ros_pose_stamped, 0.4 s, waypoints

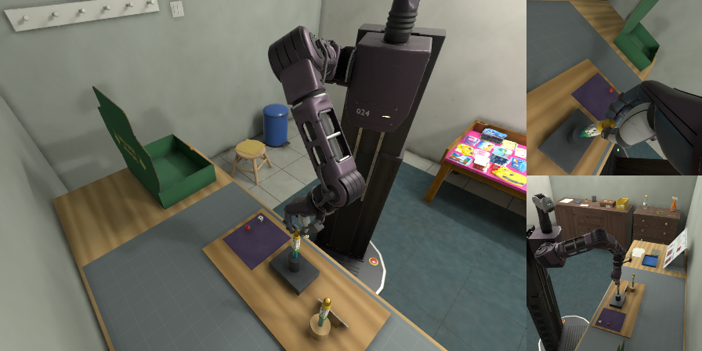R 472 -83 201, 4 9 -100, -26 -96 -10, 10, tips 12 28 105, 20 52 105, 4 50 105, -9 36 47, -18 35 43. Base. Camera 864 35 727, -67 -36 -65, -45 89 -2
pose: {position: {x: 0.4719, y: -0.0834, z: 0.2008}, orientation: {x: -0.990, y: 0.133, z: -0.014, w: 0.048}}
gripper: {position: 0.0101}
thumb: {thumb_x: 0.0118, thumb_y: 0.0280, thumb_z: 0.1046}
index: {index_x: 0.0198, index_y: 0.0516, index_z: 0.1049}
middle: {middle_x: 0.0044, middle_y: 0.0497, middle_z: 0.1046}
ring: {ring_x: -0.0089, ring_y: 0.0360, ring_z: 0.0473}
little: {little_x: -0.0183, little_y: 0.0349, little_z: 0.0431}
base: {forward: 0.0000, left: 0.0000, turn_left: 0.000}

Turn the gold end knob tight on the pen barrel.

pose: {position: {x: 0.4720, y: -0.0831, z: 0.2006}, orientation: {x: -0.975, y: -0.214, z: 0.010, w: 0.062}}
gripper: {position: 0.0220}
thumb: {thumb_x: 0.0128, thumb_y: 0.0225, thumb_z: 0.1045}
index: {index_x: 0.0198, index_y: 0.0558, index_z: 0.1048}
middle: {middle_x: 0.0055, middle_y: 0.0563, middle_z: 0.1050}
ring: {ring_x: -0.0089, ring_y: 0.0340, ring_z: 0.0525}
little: {little_x: -0.0184, little_y: 0.0329, little_z: 0.0473}
base: {forward: -0.0001, left: -0.0004, turn_left: 0.000}
